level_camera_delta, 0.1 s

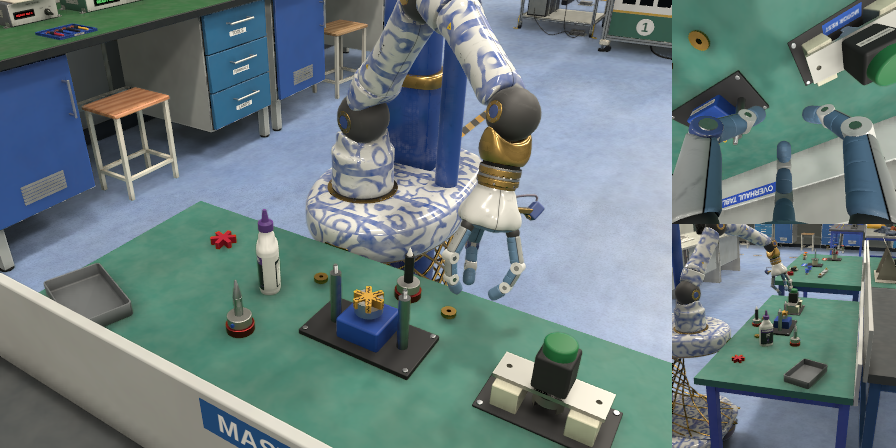R 198 557 779, -18 94 -27, 0 -28 -96, 47, tips 0 -32 146, 27 16 147, -27 16 147. Base. Camera 715, -1 50 86, 100 1 0

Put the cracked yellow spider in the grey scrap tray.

R461502517506516491501t500500500i500500500m499500500 B500500500
